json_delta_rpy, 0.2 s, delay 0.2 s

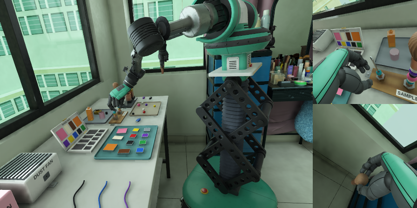R 577 -223 207, 0 -2 -100, 50 -86 2, 26, tips 14 25 124, 24 67 126, 6 67 125, -10 43 56, -22 42 51. L 473 377 89, 27 -6 -96, -36 -93 -4, 22, tips 15 -28 125, 23 -65 125, 6 -65 125, -10 -40 65, -22 -41 58. Base. Camera -242 971 414, 57 -75 -34, -81 -58 -8

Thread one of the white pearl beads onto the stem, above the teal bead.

{"right": {"grip": 0.12}, "left": {"position": {"x": -2.5, "y": -35.6, "z": 8.4}, "rotation": {"roll": 0.4, "pitch": 1.0, "yaw": -3.7}}}
